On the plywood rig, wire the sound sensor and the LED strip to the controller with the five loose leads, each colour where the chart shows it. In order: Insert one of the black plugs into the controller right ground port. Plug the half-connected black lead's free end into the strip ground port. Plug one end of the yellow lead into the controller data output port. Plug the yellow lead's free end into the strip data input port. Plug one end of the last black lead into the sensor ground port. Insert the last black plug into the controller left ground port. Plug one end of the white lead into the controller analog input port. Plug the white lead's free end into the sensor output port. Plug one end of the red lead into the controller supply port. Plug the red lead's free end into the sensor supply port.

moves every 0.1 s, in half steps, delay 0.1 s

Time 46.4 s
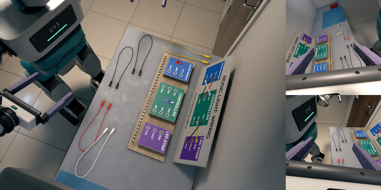C570 R423681326543549576586504449128e339699279 L504683415478548415408519535128e485713498

hold
L497506494
L495514486
L495536474
L500562465
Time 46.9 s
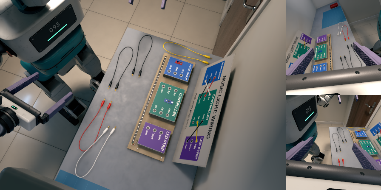C570 R423681326543549576586504449128e339699279 L503686413478548415408519535128e484714497

L507584458
L511600456500500500460
L508608454503500500460
L504608449506498500460
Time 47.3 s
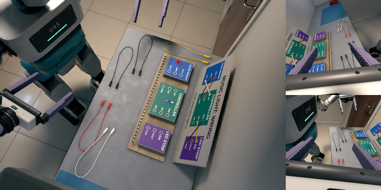C570 R424681326543549576586504449128e339699279 L505706403477548415408519535096e479724495

L495604445513498502460
L482600440518498502462
L467592435524496502500
L451582431525494501500
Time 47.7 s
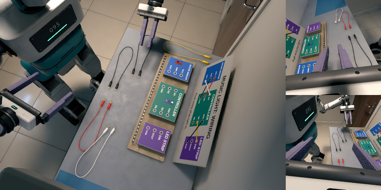C570 R424681326543549576586504449128e339699279 L502729390477556421408514536030e475730493

L438570429524496502500
L429558430523496501500
L421550431523494501500e543514440
L416544434524494502500e538534412
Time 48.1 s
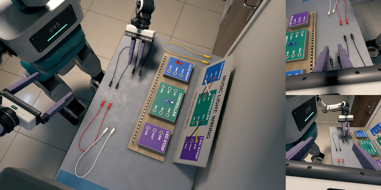C570 R424681326543549576586504449128e339699279 L487744375479570432407507536030e482728488

L421544442521494502500e524540406
L434546453518496502500e508540415
L453542467511498500500
L476532484506498500500
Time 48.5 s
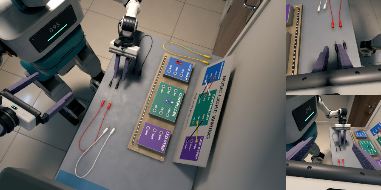C570 R423681326543549576586504449128e339699279 L471754363480579442406500533030e487736469

L492522497
hold
hold
L500500500
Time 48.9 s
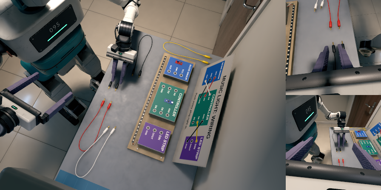C570 R424681326543549576586504449128e339699279 L469758362480580443405500533030e485739466

L500510497
L499520496500498500500
L497522494499496499500
L499522493
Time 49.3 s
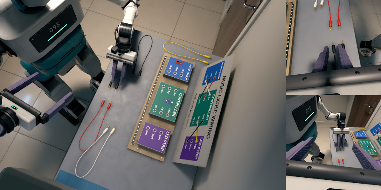C570 R424681326543549576586504449128e339699279 L469761361481580443405500532030e485739467

L499524496500498500500
L499524496
L500520497500498500500
L500518500
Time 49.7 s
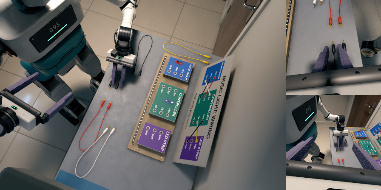C570 R423681326543549576586504449128e339699279 L468766360482580443405500530030e482741468

hold
hold
hold
L500508500501500501471
hold
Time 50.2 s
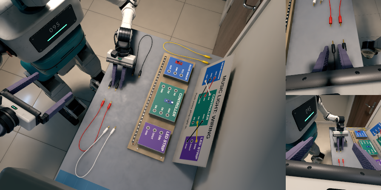C570 R423681326543549576586504449128e339699279 L468767360482579442405500530030e481741469

hold
hold
hold
hold
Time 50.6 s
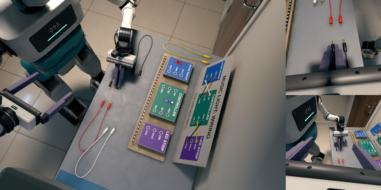C570 R423681326543549576586504449128e339699279 L468767360482579442405500530010e481741469

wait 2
L500494500
L501478499501502499500
L514452492498510489500
L524440488492520477500
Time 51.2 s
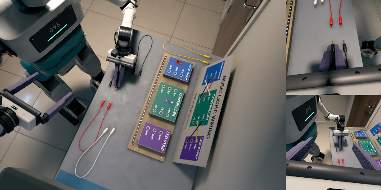C570 R423681326543549576586504449128e339699279 L469763360482580442405501531010e483741468

L533442483490532466500
L539450480490538457500
L543456476490540454500
L546458473489542453500
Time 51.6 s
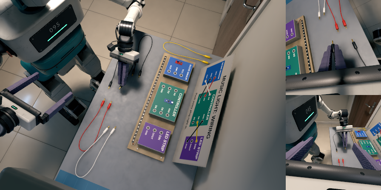C570 R424681326543549576586504449128e339699279 L477751355490579440420530552010e491735462

L550462472490540452500
L553464469493540452500
L553466466496540452500
L555468465496538452500
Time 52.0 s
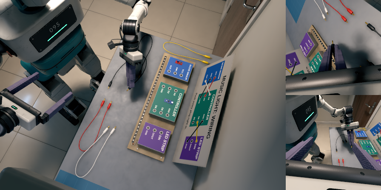C570 R423681326543549576586504449128e339699279 L488743349500577436456557570010e499728457

L555472465497538450500e518478481
L555476465497540450500e515478481
L556480463499538449500e516478482
L555482465500538448500
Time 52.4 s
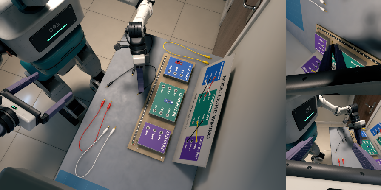C570 R423681326543549576586504449128e339698279 L500737341509574433502567574010e503722452

L552484465502538449500
L552488465503536448500
L548494466504536446500
L545498466506536448500
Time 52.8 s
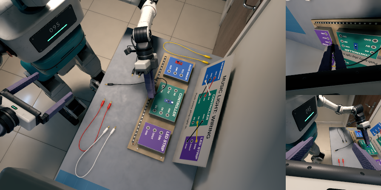C570 R423681326543549576586504449128e339699279 L512734332518570431548555568010e507716449

L542502469507534446500
L538508470509534445500
L533514471510534447500
L533520471510530449500
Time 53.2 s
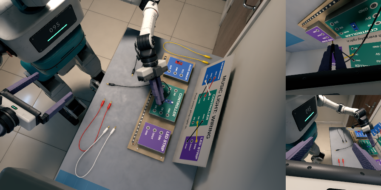C570 R423681326543549576586504449128e339699279 L520735325527564428582524553010e508713446

L536540474508522462500
L537554478505512479500
L526550487502506490500
L510534493
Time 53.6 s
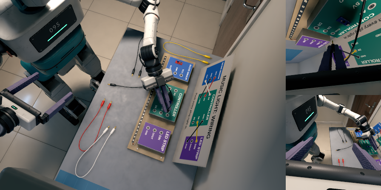C570 R424681326543549576586504449128e339699279 L528744320532561428591500541010e508714443

L501518499
hold
hold
hold
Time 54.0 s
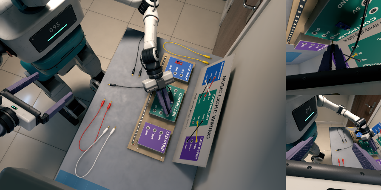C570 R423681326543549576586504449128e339699279 L529748319532561427592500540010e507715443

L500506500
L500512500
L500518500
L500518500
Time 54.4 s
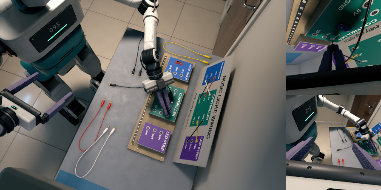C570 R423681326543549576586504449128e339699279 L529749319532561427592500540010e507716443

L500516500501500501500
L499514501
hold
hold
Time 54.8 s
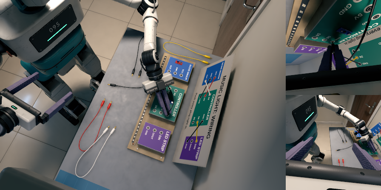C570 R423681326543549576586504449128e339699279 L529751319532560427592500540010e506717443

hold
L500526503504500502500
L498540504506500503500
L497542506
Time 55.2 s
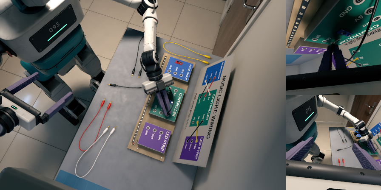C570 R423681326543549576586504449128e339699279 L529753319532560427592500540010e506717443

L497546506510500505500
L497540506
L497538506
L498528504507498504500
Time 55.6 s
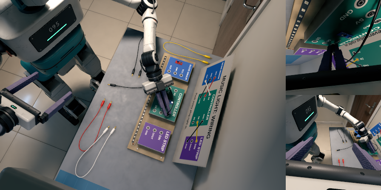C570 R423681326543549576586504449128e339699279 L529754319532560427592499540010e506718443

L498516504506498503500
L500514503506500503500
hold
hold
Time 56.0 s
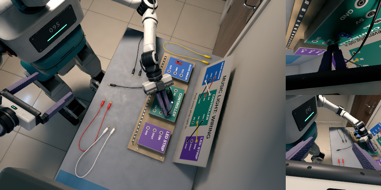C570 R423681326543549576586504449128e339699279 L529754319532560427592500540010e506718443

hold
L499506501501500501500
L499498501
L499496501
L499496501500500500500
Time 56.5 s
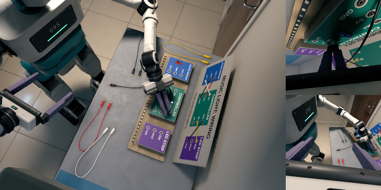C570 R424681326543549576586504449128e339699279 L529754319532561427592500540010e506718443

hold
hold
L500498500
L500500500500500500513
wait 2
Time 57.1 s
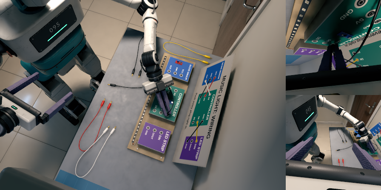C570 R423681326543549576586504449128e339699279 L529754319532561427592500540010e506718443

hold
hold
hold
L495492510
L488478522e499498520
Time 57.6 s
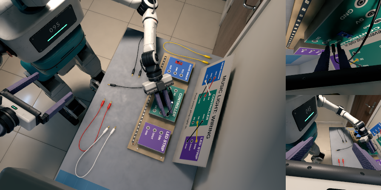C570 R423681326543549576586504449128e339699279 L529754319532560427591500540023e506718443

L473460539
L459448553503498506507
L447448558509494524500
L436456557519490543500
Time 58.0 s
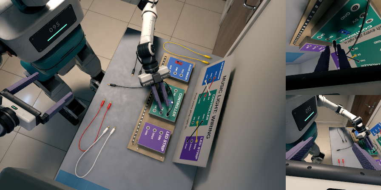C570 R424681326543549576586504449128e339698279 L523746327532561428591501541023e507715450

L428466554525486553500
L425474551529484555500
L422482549531482553500
L422490546532480552500
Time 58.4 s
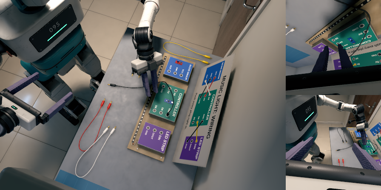C570 R423681326543549576586504449128e339698279 L508738340513581442582524552030e510708449

L421496541534478551500
L421502539537478551500
L422510537540476548500
L425516535540476545500
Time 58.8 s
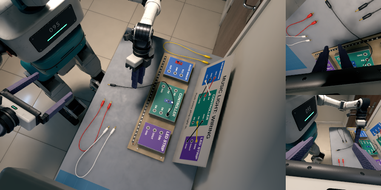C570 R423681326543549576586504449128e339698279 L491737350487593465559536572030e511705441

L428522532541478544500e495506466
L433528528544478541500e497500467
L440534524547478538500e493508466
L446542521546478537500e492508469
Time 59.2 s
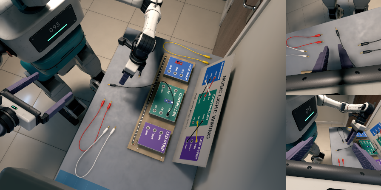C570 R424681326543549576586504449128e339699279 L476742357461591491534524591030e510706434

L453554517539484529500e492512480
L463560513526490519500e488526487
L478552509514494509500
L491538503
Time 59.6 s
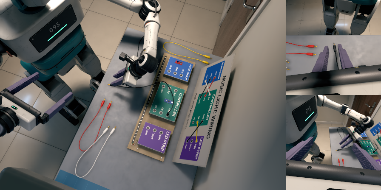C570 R424681326543549576586504449128e339699279 L465753361441580510519501598030e508709428

L500520500
L500506500
hold
hold
